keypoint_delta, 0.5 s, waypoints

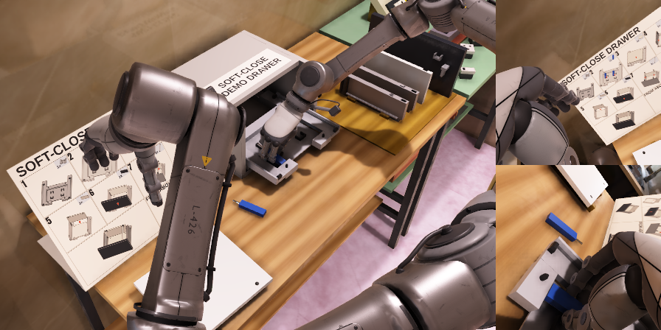R 67 922 950, -17 97 16, -67 0 -74, 13, tips 16 34 134, 25 63 135, 7 63 136, -11 47 60. L -175 549 521, 0 100 0, 74 0 -67, 104, tips 9 10 133, 25 -112 135, 7 -113 135, -11 -113 131. Base. Camera 976, 0 71 70, 100 0 0

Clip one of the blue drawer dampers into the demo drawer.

R591499418492499490509499509t502520493i499491497m499491496r500500500 L500500500 B500500500
